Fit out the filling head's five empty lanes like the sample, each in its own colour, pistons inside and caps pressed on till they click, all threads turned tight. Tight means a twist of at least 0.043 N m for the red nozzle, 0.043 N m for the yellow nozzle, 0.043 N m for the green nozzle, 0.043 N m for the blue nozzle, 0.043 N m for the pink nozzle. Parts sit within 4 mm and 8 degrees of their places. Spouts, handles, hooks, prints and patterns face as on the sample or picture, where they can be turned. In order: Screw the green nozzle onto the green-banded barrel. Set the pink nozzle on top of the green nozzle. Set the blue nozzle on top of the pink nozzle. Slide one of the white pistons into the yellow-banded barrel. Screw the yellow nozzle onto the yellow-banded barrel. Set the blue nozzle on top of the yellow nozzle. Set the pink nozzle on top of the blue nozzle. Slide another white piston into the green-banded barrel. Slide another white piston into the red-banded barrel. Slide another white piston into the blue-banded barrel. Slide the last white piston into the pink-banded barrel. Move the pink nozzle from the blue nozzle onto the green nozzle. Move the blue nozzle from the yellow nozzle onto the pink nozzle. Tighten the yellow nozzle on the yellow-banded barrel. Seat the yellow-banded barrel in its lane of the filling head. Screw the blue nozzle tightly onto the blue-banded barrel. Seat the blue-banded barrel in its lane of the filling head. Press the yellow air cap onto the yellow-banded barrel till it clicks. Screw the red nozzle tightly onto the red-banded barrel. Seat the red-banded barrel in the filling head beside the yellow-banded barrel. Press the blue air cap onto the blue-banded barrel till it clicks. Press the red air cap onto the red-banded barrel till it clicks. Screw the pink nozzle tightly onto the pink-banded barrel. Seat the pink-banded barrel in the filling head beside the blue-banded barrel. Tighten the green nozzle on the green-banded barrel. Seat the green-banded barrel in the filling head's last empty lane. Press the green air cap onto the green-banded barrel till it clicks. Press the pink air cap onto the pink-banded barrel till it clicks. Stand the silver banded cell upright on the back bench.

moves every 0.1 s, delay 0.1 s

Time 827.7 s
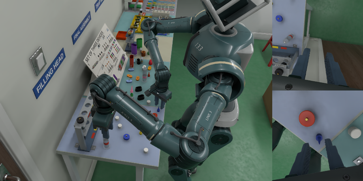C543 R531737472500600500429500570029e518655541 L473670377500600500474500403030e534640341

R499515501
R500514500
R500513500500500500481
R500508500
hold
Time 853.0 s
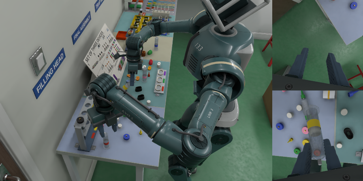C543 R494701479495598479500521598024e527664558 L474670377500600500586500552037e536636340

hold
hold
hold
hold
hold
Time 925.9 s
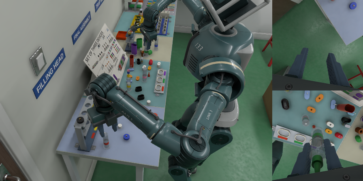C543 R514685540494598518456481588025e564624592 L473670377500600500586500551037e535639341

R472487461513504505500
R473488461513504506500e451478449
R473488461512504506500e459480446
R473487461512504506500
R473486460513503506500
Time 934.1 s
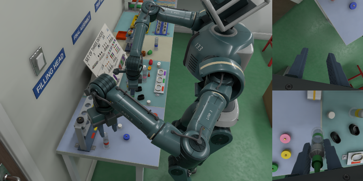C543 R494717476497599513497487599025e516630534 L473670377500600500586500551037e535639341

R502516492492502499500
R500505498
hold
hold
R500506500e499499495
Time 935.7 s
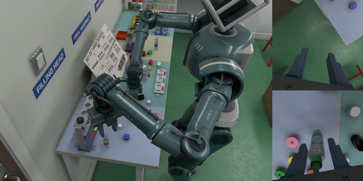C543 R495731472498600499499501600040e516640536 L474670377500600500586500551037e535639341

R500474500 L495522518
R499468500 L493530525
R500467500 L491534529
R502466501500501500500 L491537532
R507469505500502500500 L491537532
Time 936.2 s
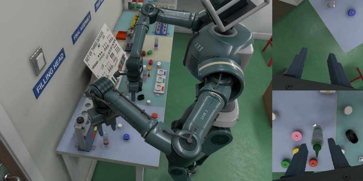C543 R495718472498600499499501600040e517632539 L471682387500600500586500551040e530642344

R520484513500504499500 L491537532e482509514
R533503521501507499497 L491536532
R537517523501509499500 L490536532
R534526521500510499500 L491536530
R527536516500510499500 L492530525501501501500
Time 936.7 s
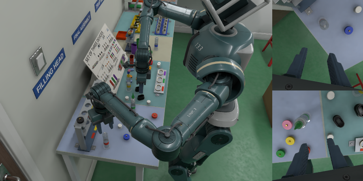C543 R508713480498600500509500600037e520627547 L466703405501600500586500551040e519648353

R519541511501509499500 L495521518
R513537507501507499500e497521498 L497511509500500500500
R507527504500505500500e498514496 Le498498502
R503514502500503500500 L500499500
R501505501
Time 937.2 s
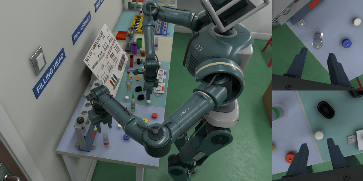C543 R517732486500600500525500597037e520636549 L464713413500600500586500550040e515653358

hold
hold
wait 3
R499499500
hold
hold
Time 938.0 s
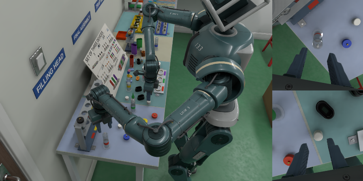C543 R518733486500600500525500597037e520637549 L464713413500600500586500550040e515652358

hold
R500508501
R500516501
R500518501
R500516501
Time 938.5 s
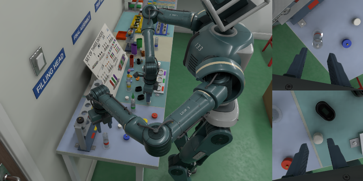C543 R517737486500600500525500597037e519640549 L464713413500600500586500550040e515652358

R500515501
R500513500500500500476
R500507500
R500502500
R500500500
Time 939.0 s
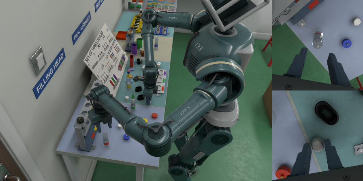C543 R517743487500600500525500597022e519645547 L464713413500600500586500550040e515652358

hold
hold
R500500500500500500492
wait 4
L499510501
L498520502
L498524502
L499523501
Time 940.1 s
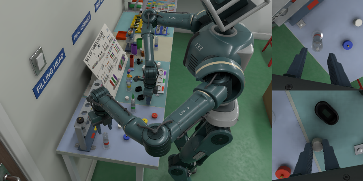C543 R517743487500600500525500597020e519645547 L463717414500600500586500550040e514654359

L500522501
L500522500
L499520500
L499518500500500501475
L500510500
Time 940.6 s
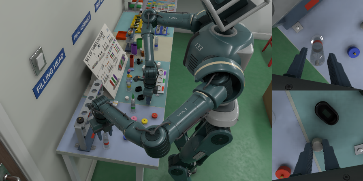C543 R517743487500600500525500597020e519645547 L463729414500600500586500550040e514659361

hold
hold
hold
hold
hold
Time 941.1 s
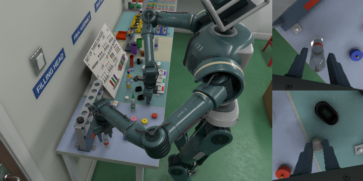C543 R517743487500600500525500597020e519645547 L463732414499600500586501550034e514660361

hold
hold
hold
R500488503 L500487500
R499476508 L500473500
R497470520e509473522 L500461500e500494498
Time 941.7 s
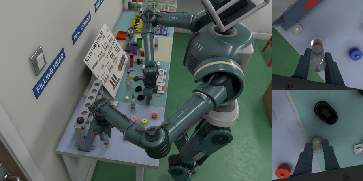C543 R517742487500600500525500597020e519643548 L463730414499600500586501550025e514659361

R497470532e515471531 L501454499e499481495
R496471539e522473538 L502450497
R496471541e527478540 L502448495
R496471541e533488544 L504451489
R496472541e536492541 L505453483
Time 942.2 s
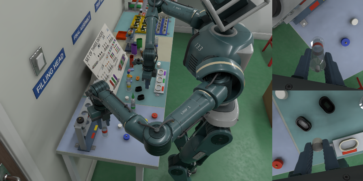C543 R516725504500600500525500597020e529629566 L463705413499600500586501550025e515649357

R496472541e537488535 L508456476
R496472541e538487530 L509459472
R496472541e541497531 L509461469
R496472542e541502527 L509461468
R495472542e539501522 L510461468
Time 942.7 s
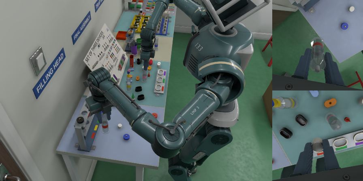C543 R514709527500600500525500597020e551625586 L467680400499600501586500550025e522641350

R495472541e536500517 L510462468
R496472541e533498513 L509462468
R496472541e529500510 L509463470
R495472541 L507469475
R495472541 L505478482
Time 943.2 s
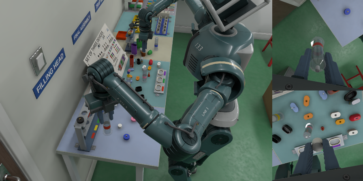C543 R512693550500600500525500597020e571625595 L472659382499600501586500550025e530635344

R495472542 L503488490
R496472541
R495472541
R496473539 L499501500
R497478533
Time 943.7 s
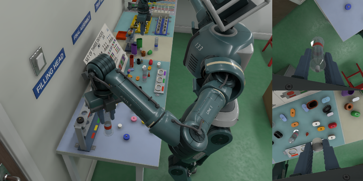C543 R510677573500600500525500597020e581627597 L474652377499600501586500550025e532631343

R497484524
R498491513
hold
hold
hold
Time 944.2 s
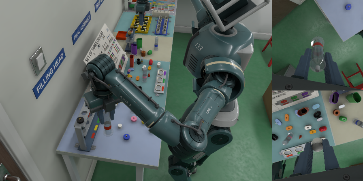C543 R509670584500600500525500597020e582627597 L473653377499600501586500550025e532631343

hold
hold
hold
R500501500
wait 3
B500499500
B500496500
B500491500
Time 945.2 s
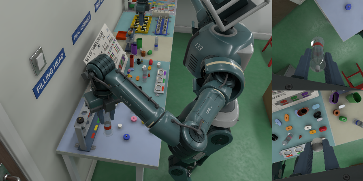C543 R509670584500600500525500597020e582627597 L473653377499600501586500550025e532631343

B500486500
B499481500
B499477500
B500474500
B500471500
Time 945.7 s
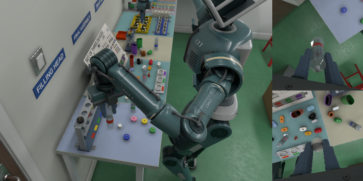C543 R511670592500600500525500597020e584627606 L475653385499600501586500550025e534631351

B500468500
B499466500
B499465500
B499464500
B500464500
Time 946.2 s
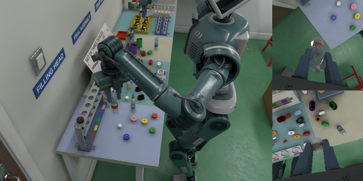C543 R514670610500600500525500597020e587627623 L478653403499600501586500550025e537631369

B500464500
B500465500
R500500500 B499467500
B499468500
B500471500
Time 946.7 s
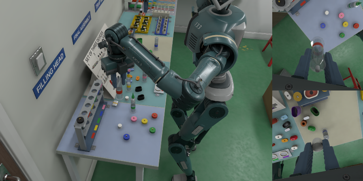C543 R518670631500600500525500597020e591627646 L482653424499600500586500550025e541631392

B500474500
B500478500
B500482500
B500487500
B500492500
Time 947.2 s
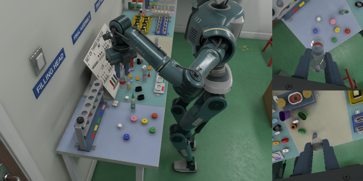C543 R520670643500600500525500597020e593627656 L484652436499600500586500550025e543631402

L500500499 B500496500
hold
hold
hold
hold
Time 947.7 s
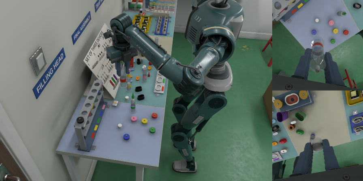C543 R520670645500600500525500597020e593627658 L485652438499600501586500550025e543631404

R498499485493500501500 L503503514507499499500
R497498467486501502500 L507507530515497497500
R496497454481502503500 L509509542522496495500
R495496447477502504500 L511510549527495494500
R494495445475501504500 L512510552528495494500
